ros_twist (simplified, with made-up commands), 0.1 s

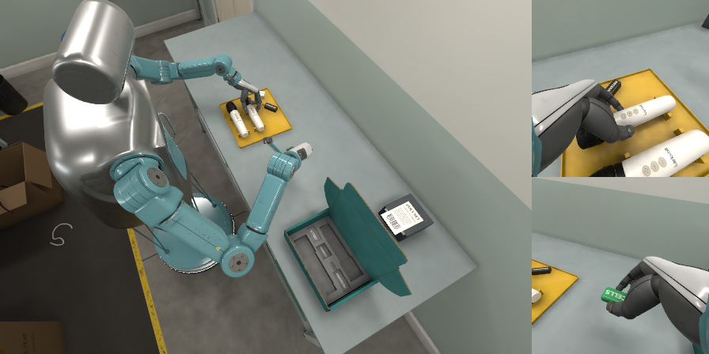R 522 -163 140, 0 54 -84, 100 0 0, 14, tips 16 26 124, 15 66 125, 6 44 66. L 492 172 36, -20 -54 -81, -97 0 24, 17, tips 16 -24 124, 16 -70 125, 6 -44 71. Base. Camera 244 -614 939, 16 44 -88, 91 -40 -3

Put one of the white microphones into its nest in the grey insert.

right_twist: {linear: {x: -0.029, y: -0.001, z: 0.009}, angular: {x: 0.00, y: 0.00, z: 0.00}}
right_gripper: {position: 0.000}
right_thumb: {thumb_x: 0.000, thumb_y: 0.000, thumb_z: 0.000}
right_index: {index_x: 0.000, index_y: 0.000, index_z: 0.000}
right_middle: {middle_x: 0.000, middle_y: 0.000, middle_z: 0.000}
left_twist: {linear: {x: -0.002, y: 0.000, z: 0.020}, angular: {x: 0.00, y: 0.00, z: 0.00}}
left_gripper: {position: 0.002}
left_thumb: {thumb_x: -0.010, thumb_y: 0.056, thumb_z: 0.029}
left_index: {index_x: -0.010, index_y: -0.038, index_z: 0.030}
left_middle: {middle_x: 0.000, middle_y: 0.000, middle_z: -0.009}
cmd_vel: {linear: {x: 0.000, y: 0.000}, angular: {z: 0.00}}
